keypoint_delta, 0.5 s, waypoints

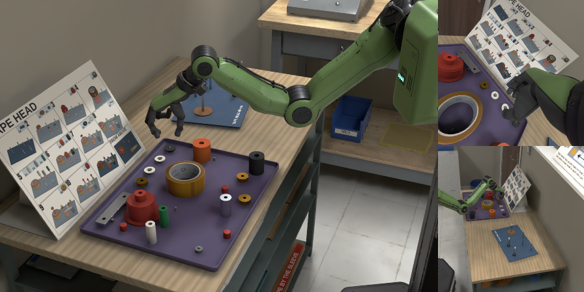R -150 796 1323, 1 100 0, -100 1 4, 37, tips 15 21 125, 24 73 126, 6 72 125, -10 40 66. Base. Camera 918, -1 54 84, 100 2 0

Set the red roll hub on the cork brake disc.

R445514303495500523504500474t500500500i500500500m500500500r500500499 B500500500
